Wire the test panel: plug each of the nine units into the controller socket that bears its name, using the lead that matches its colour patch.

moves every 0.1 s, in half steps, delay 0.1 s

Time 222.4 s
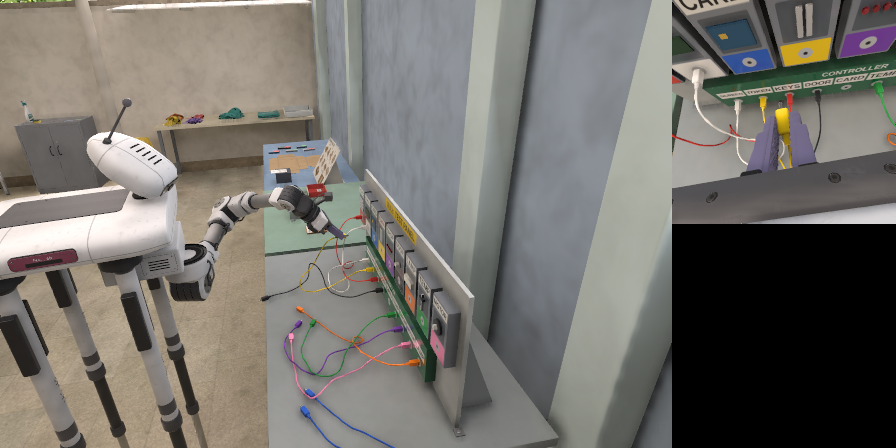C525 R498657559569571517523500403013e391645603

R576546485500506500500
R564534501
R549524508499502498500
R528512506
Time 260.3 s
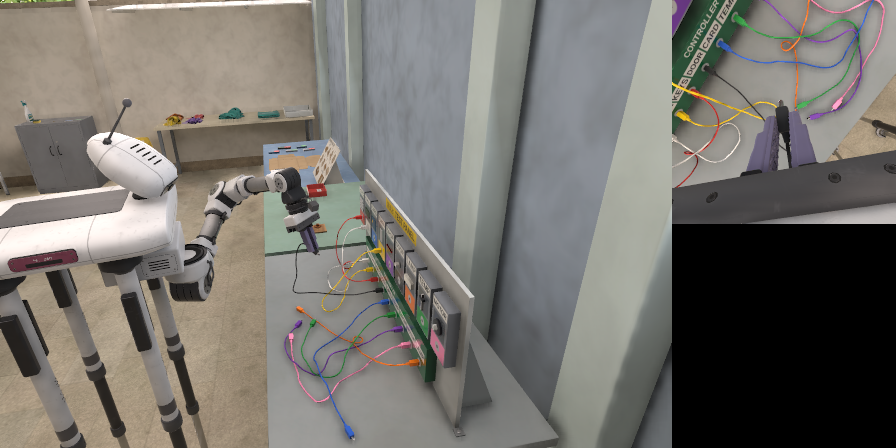C525 R475652530530594483450500413013e390627596

R581508440497434490500e606500465
R585512438496436484500e611508458
R592522434497444472500e617530457
R598534433498454461500e613546457
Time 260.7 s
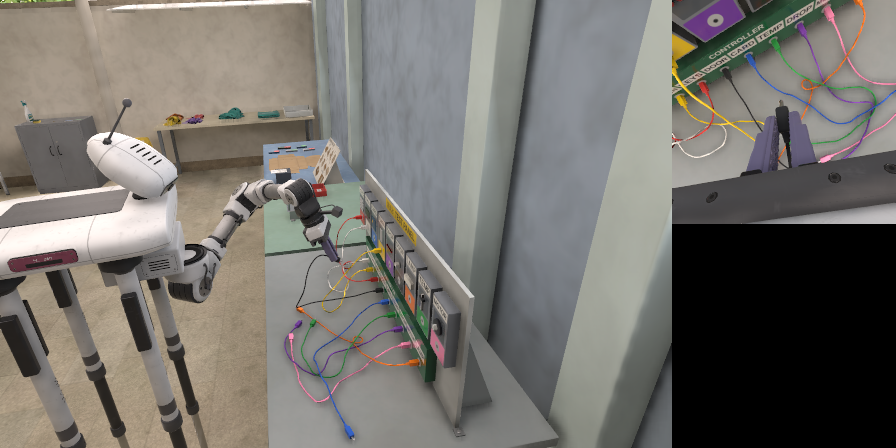C525 R492653517542591498494500400013e412627589

R600546441501470454500e598560463
R597548456504484455500e571554472
R588546479504492469500
R580540494503494480500
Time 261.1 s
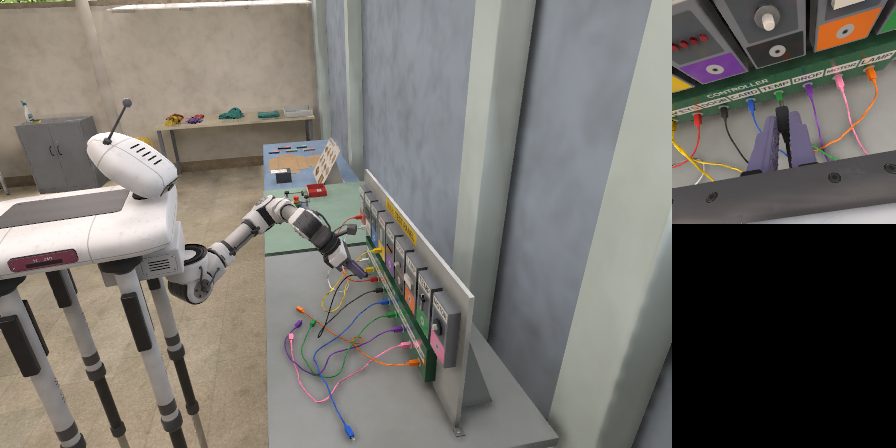C525 R512662507566575508513500401013e432637581

R565532504502494490500
R549524508
R529514508500498500500
hold
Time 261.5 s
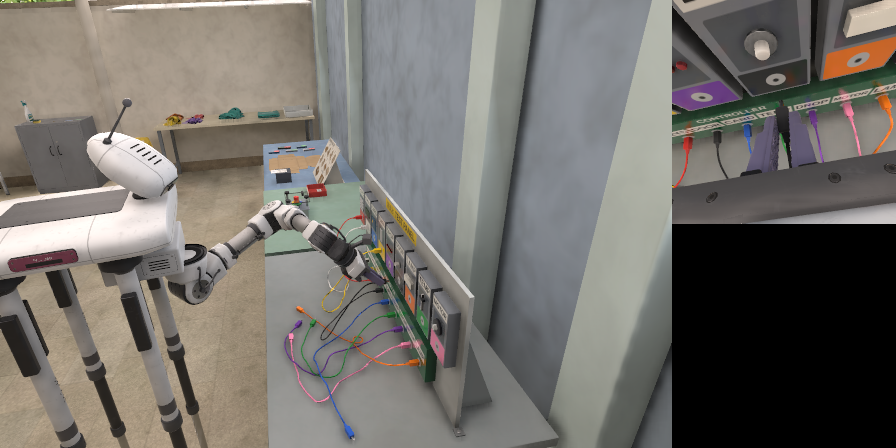C525 R525668507570570511516500401013e438640578

hold
hold
hold
R513500504499500498500
R524502508501500497500
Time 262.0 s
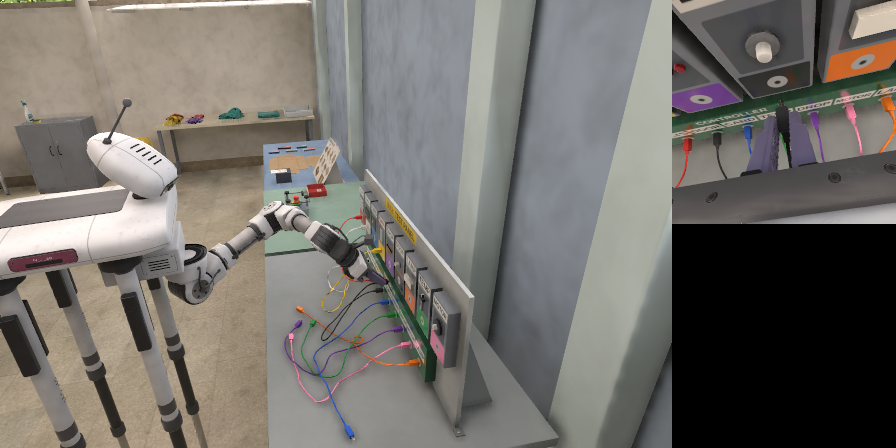C525 R525668507570571511516500401013e439641577

R529502508501500497500
R525500505
R524500503
R525500505
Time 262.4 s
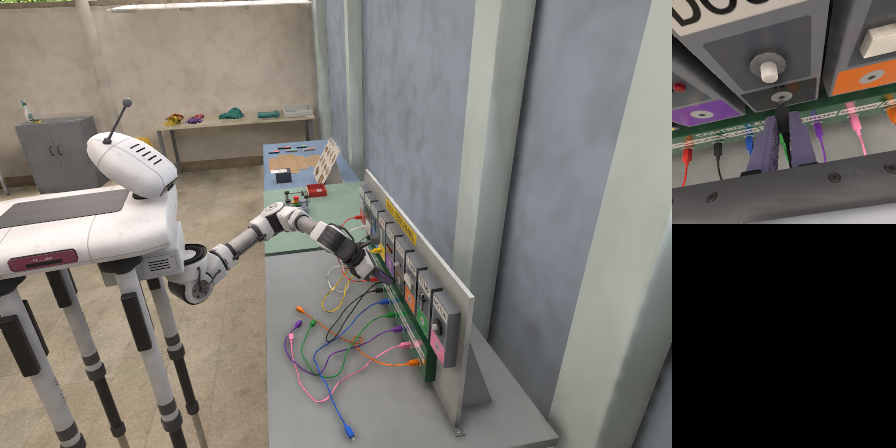C525 R531668509571570512516500401013e440642577

R528500506
R529500508501498497500
R526500507
hold
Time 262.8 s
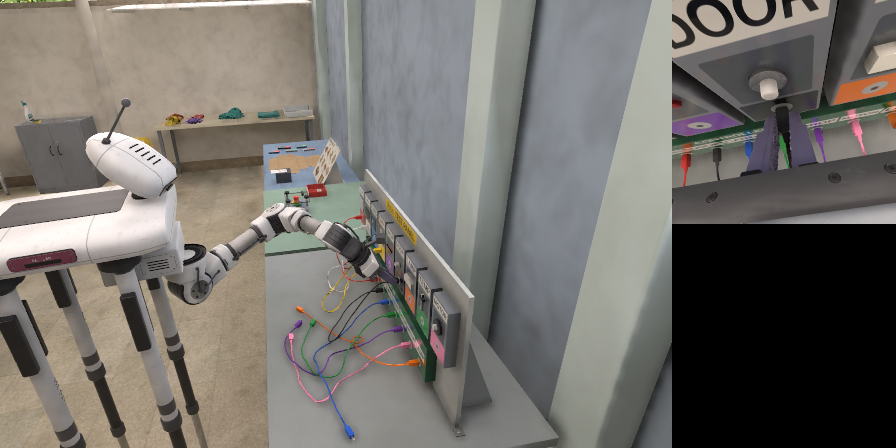C525 R534668509570571512516500401013e441642575

R520500508
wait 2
R509500504
R500500500
R498500501
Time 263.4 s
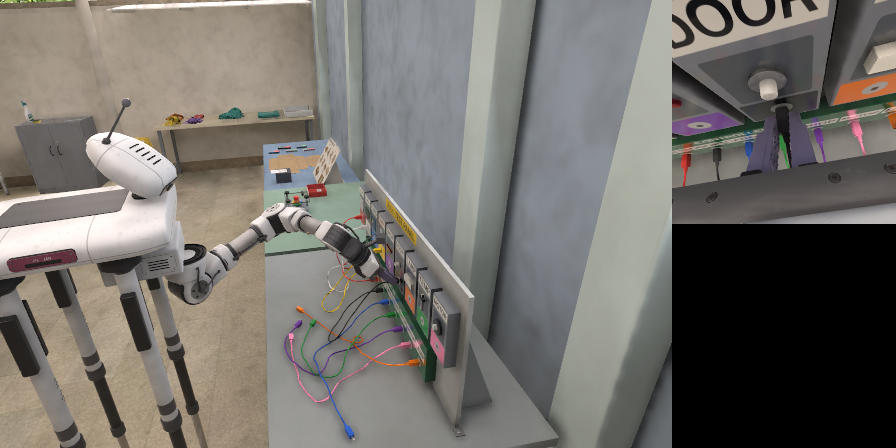C525 R534668509570570512516500401013e441642575

R498500501
hold
hold
R498500501500500500517
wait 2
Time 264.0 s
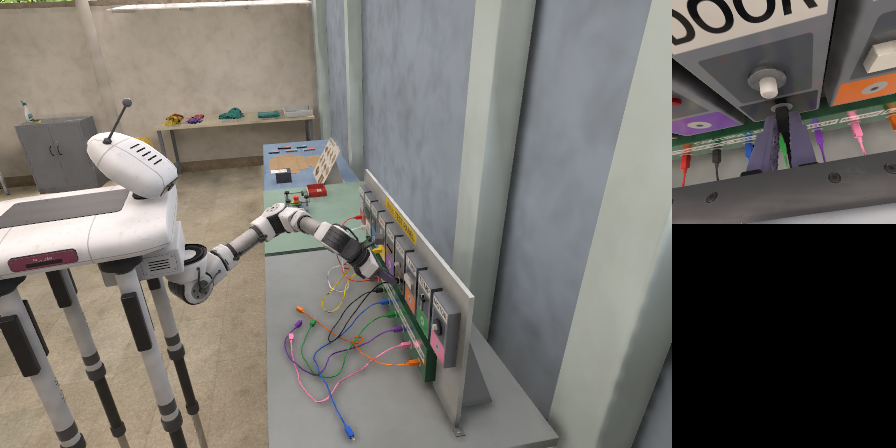C525 R534668509571569512516500401013e441642576

hold
hold
hold
R490490498
R474474493500504500500
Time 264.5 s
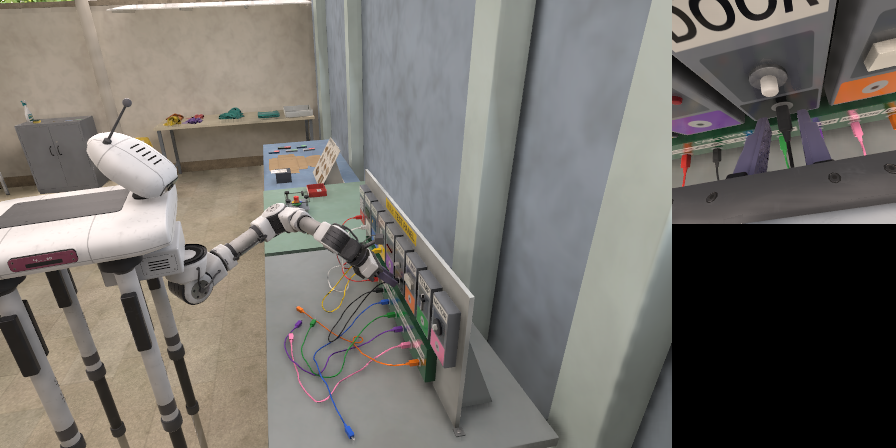C525 R533668509571569512516500401030e441642576

R455468474500510500506
R439480444500516500500
R436506412501526502510
R442532388501540502500
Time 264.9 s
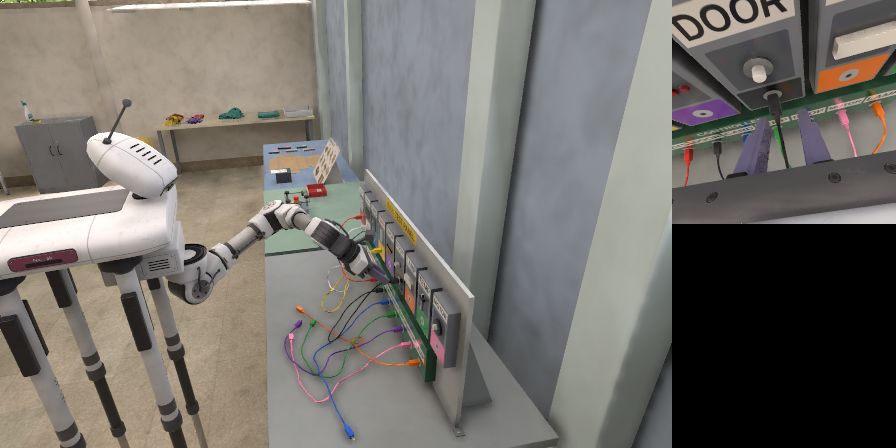C525 R525664503572569507510500401030e439639576

R450552377501552502500
R452558374499562503500
R453556376498566501500
R452554378500568500500
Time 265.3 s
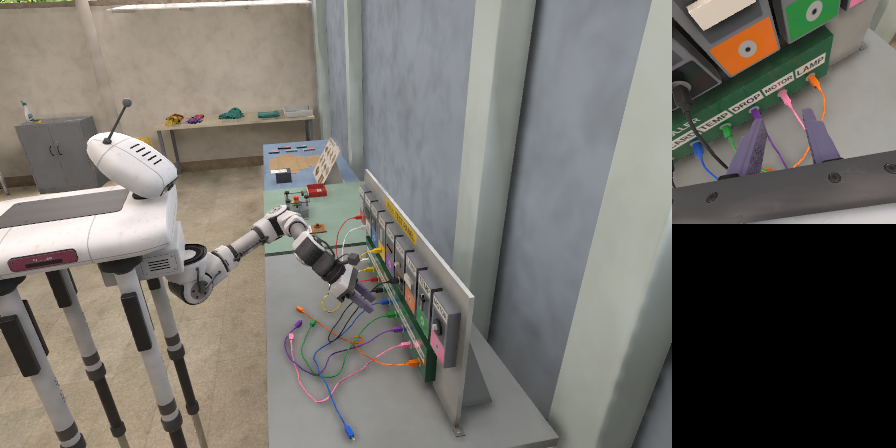C525 R514672479570570484476501403040e444645573

R453556380501568502500
R452556378501568502500
R451556376499566503500
R450556375498562501500
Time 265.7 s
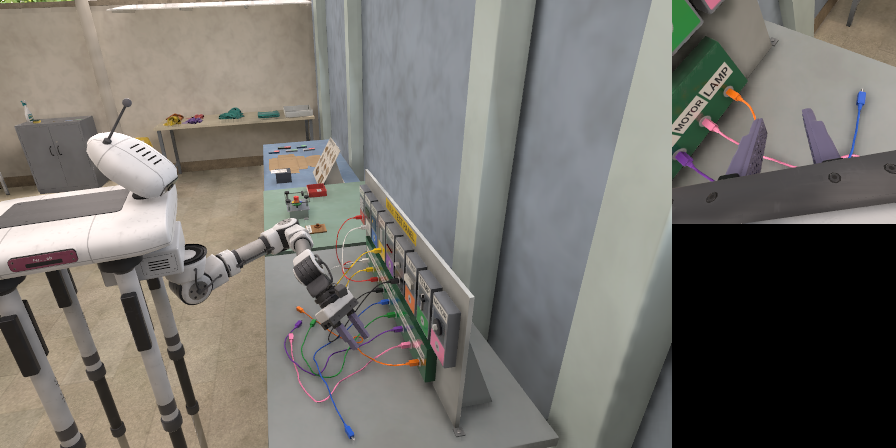C525 R505683454554571454435501424040e451655568

R454560382500552500500
R460564397500538500500
R471562423500524500500
R486558456500512500500
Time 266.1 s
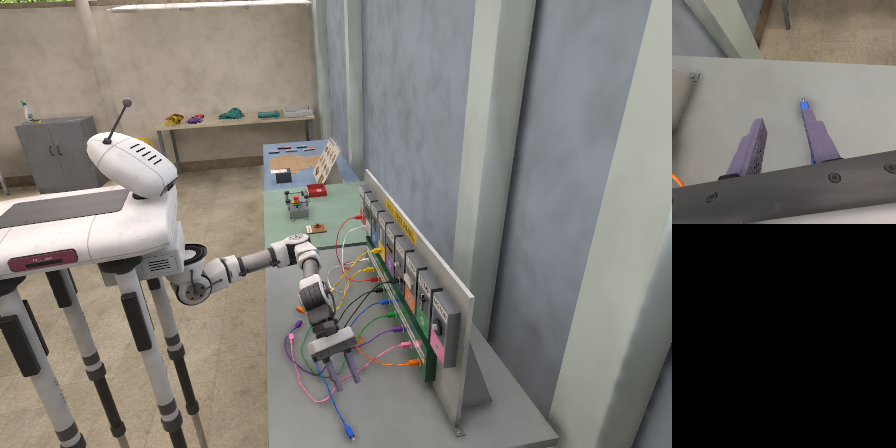C525 R496695430533571438412500453040e459664556

R497542481500506500500
hold
hold
hold
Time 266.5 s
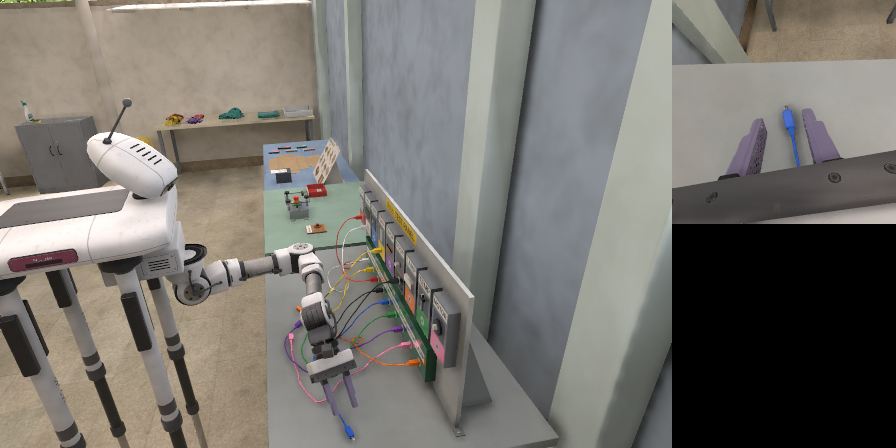C525 R494704424529571436409500459040e461669551

R500500500
R502504499500498500485
R503520494500496500500
R507538487500494500500
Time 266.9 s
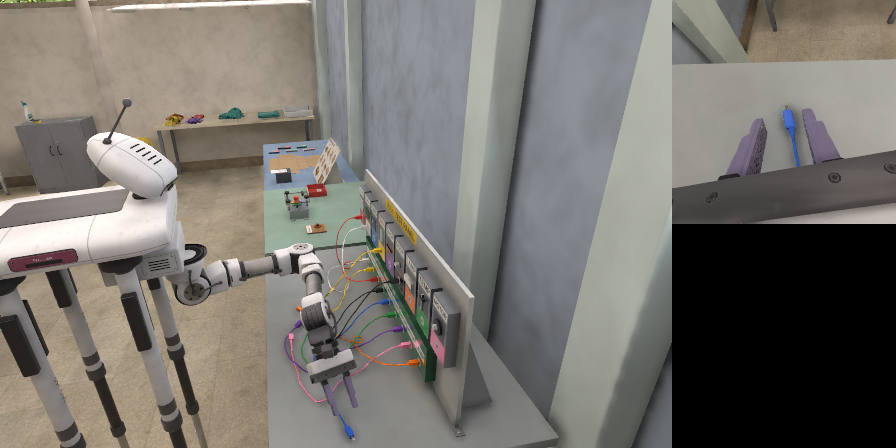C525 R494705424530571436409500458040e461669551

R508552485500494500500
R508554485500494500500
R505546488
R505536493
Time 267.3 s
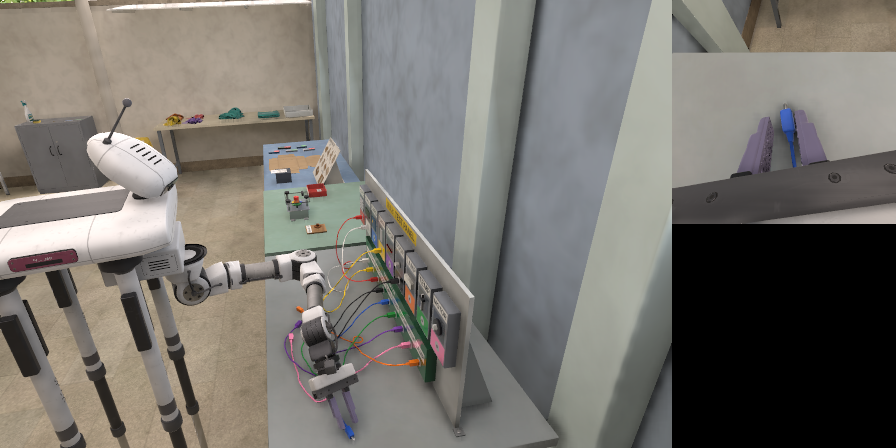C525 R496715421532571437411500455025e462674548

R503520496
hold
hold
R500504500500500500475
hold
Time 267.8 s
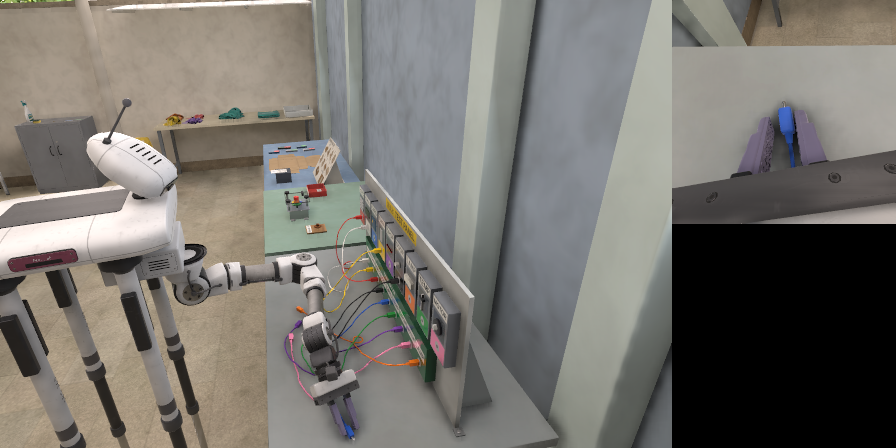C525 R496718421532570437411500454025e463677547

hold
hold
hold
hold
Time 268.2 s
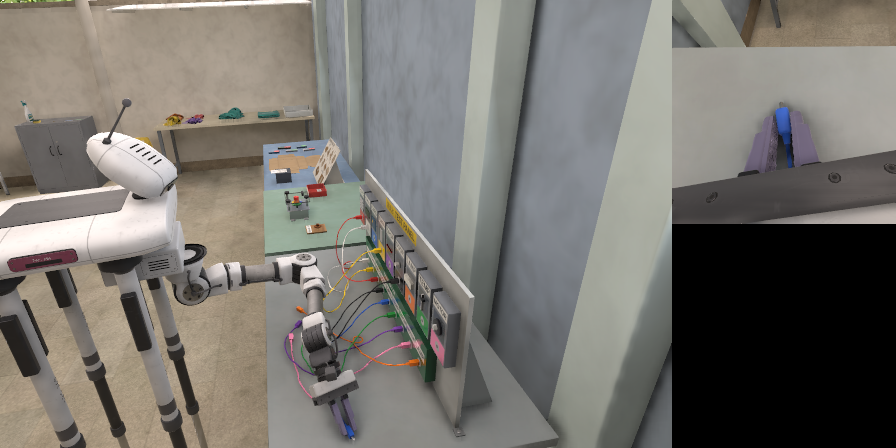C525 R496718420532570436411500455013e463677547

hold
hold
R501482506502498499500
R498454513502496499500
R493422522500494500500
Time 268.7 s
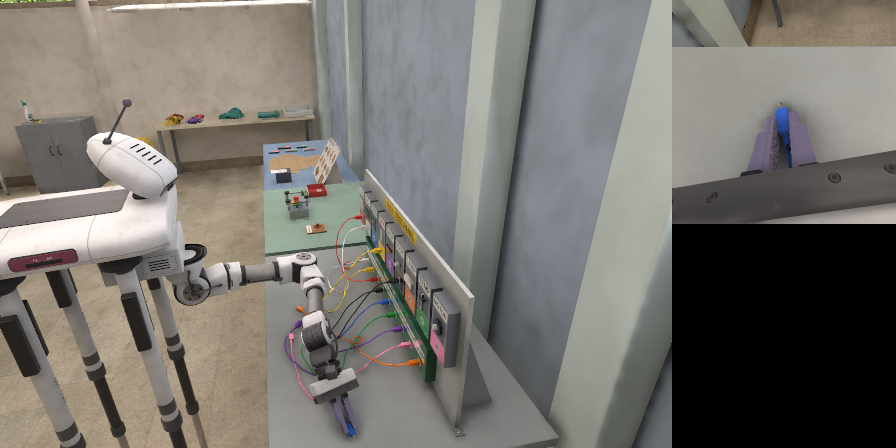C525 R496715421533570437411500454013e462676547

R493408531501494502500
R495396543500494500500
R498388553500494500500
R501382563500492500500
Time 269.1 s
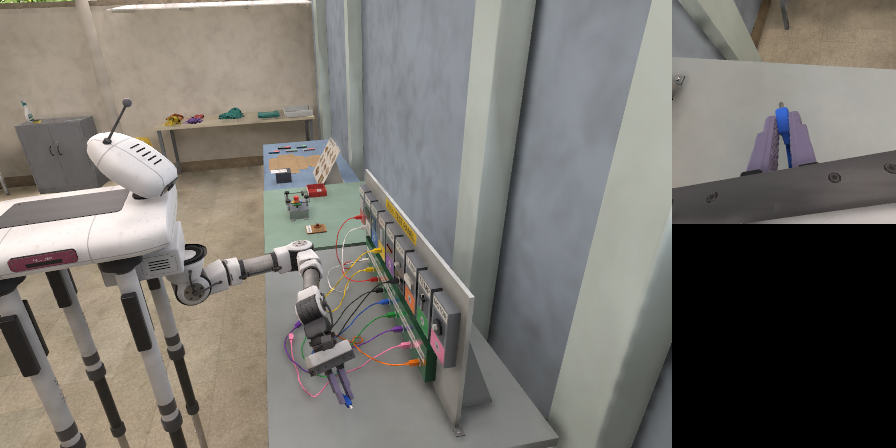C525 R495696428536571439413500450013e461667552

R503380571500492500500
R502384578500490500500
R502390587500486500500
R504402599500480500500
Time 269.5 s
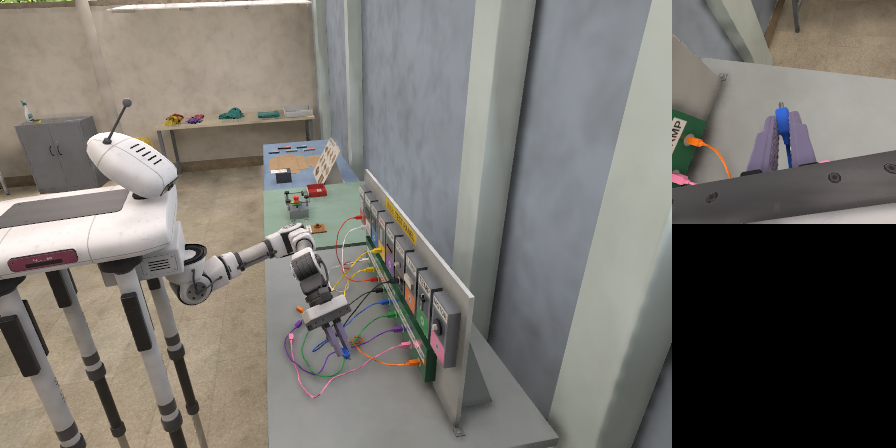C525 R495675441539571441416500445013e455655562

R507416613500476500500
R508434627501470502500
R507448634501466502500
R505462639500462500500
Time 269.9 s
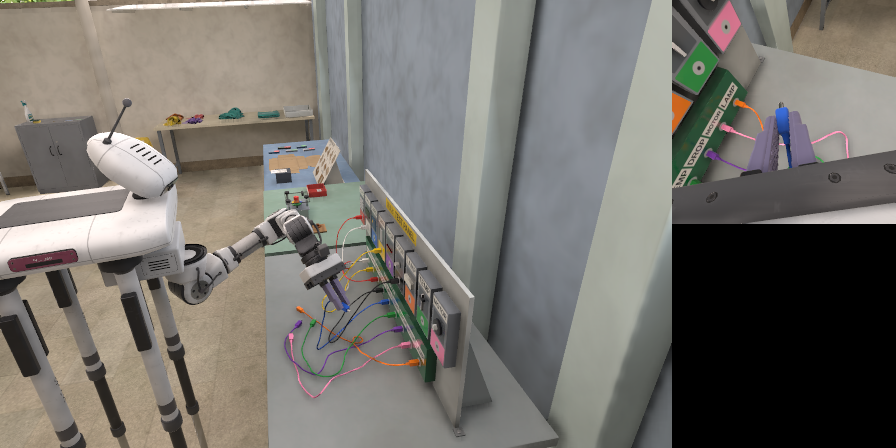C525 R496656467550571450428500430013e443647576

R508474645500460500500
R507486647500458500500
R508494649500456500500
R508500649500456500500
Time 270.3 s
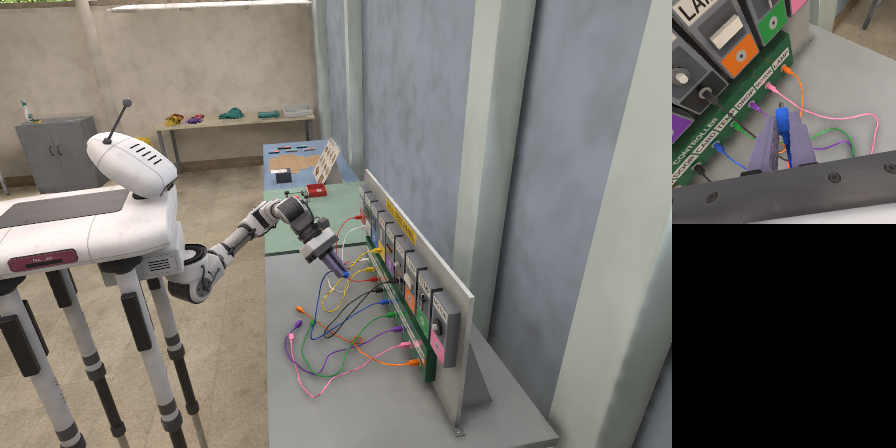C525 R496651496562570465451500413013e425645590

R508502649500456500500
R505504648501458502500e418512538
R505506648501458502500e426518532
R505510648500460500500
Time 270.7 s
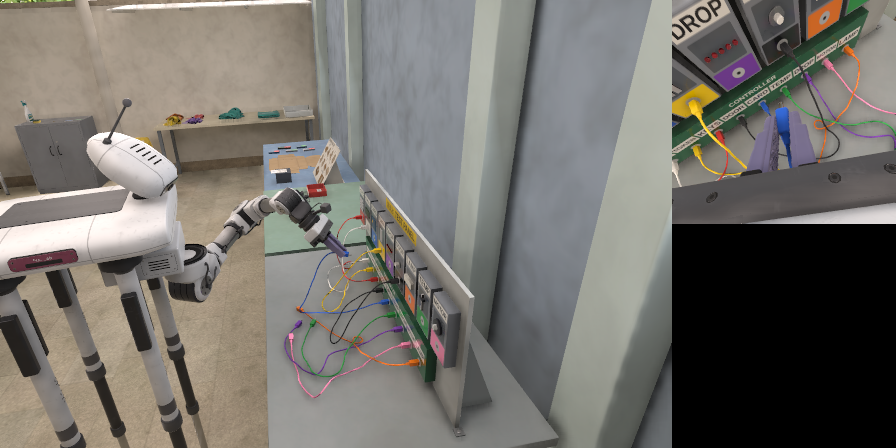C525 R497652527569571485479500402013e407647599

R504516647500462500500
R505524644502468499500
R508530640503472501500
R517540629501478502500
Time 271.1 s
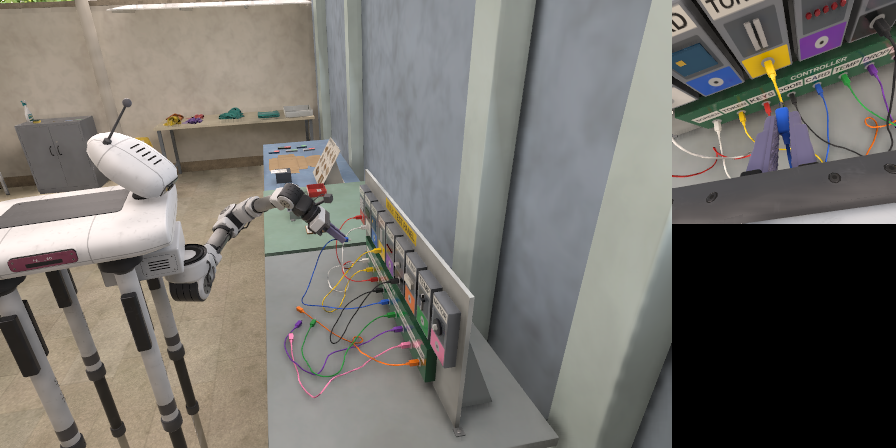C525 R498655556571570503504500400013e393652604

R528544610500484500500
R546546580500488500500
R560542554502492499500
R560532529
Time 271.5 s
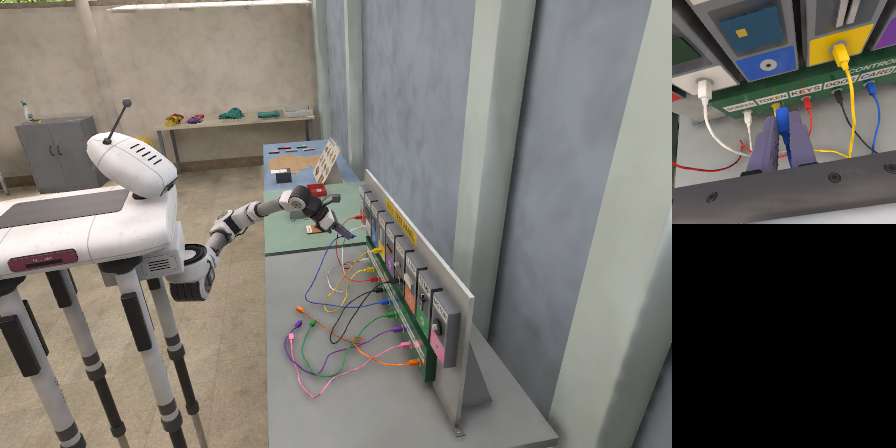C525 R503663576570571509514500401013e388659606

R549522513502498499500
R529510503500498500500
hold
hold
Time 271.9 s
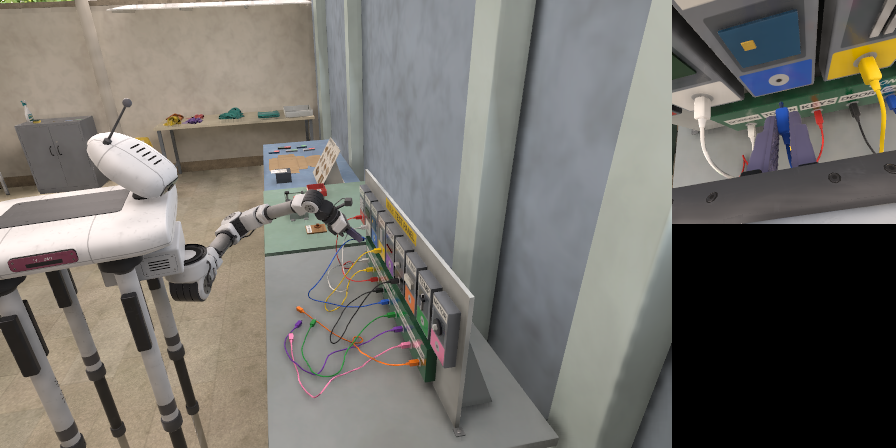C525 R513668580569571512516500401013e394661605

hold
R514500502501500497500
R529500503
R531502504501500497500
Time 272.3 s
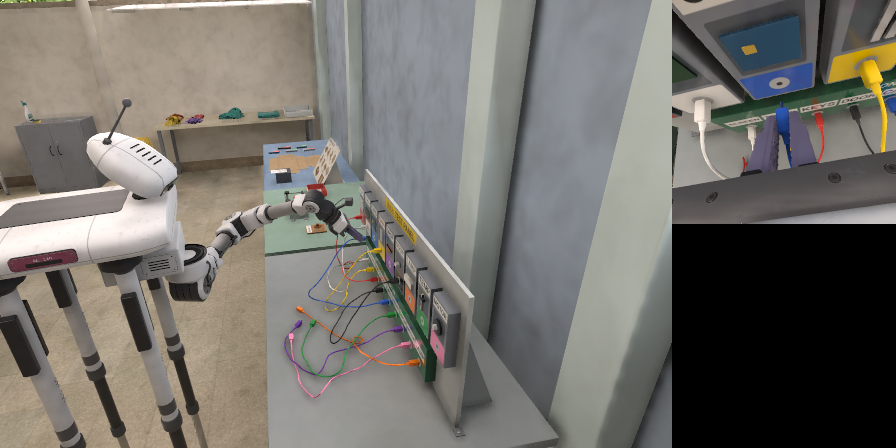C525 R515668580570570512516500401013e395661605

R527500504
R525500505
R527500504
R526500507
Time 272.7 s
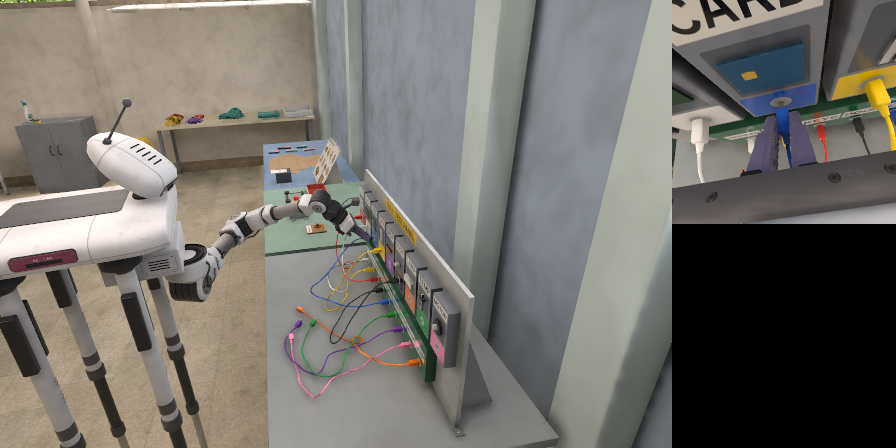C525 R521668581571570511516500401013e400660604

R529502508
R529502508500500496500
hold
hold
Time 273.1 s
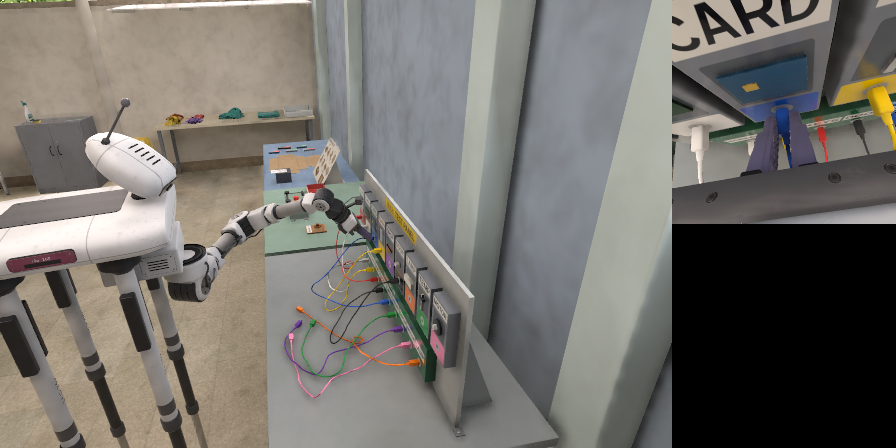C525 R522668581569571511516500401013e402660603

R509502504
R500500500
R497500499
hold
